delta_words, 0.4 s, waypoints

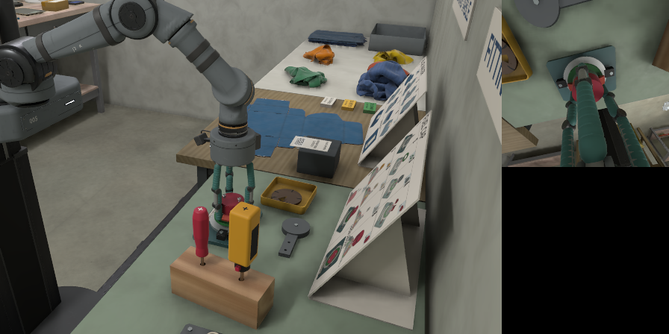R -28 592 896, 0 100 -1, 19 0 -98, 61. Base. Camera 646, 1 47 88, 100 -3 0

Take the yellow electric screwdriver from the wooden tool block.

R left 1 tipaway 0 open 15 B500500500
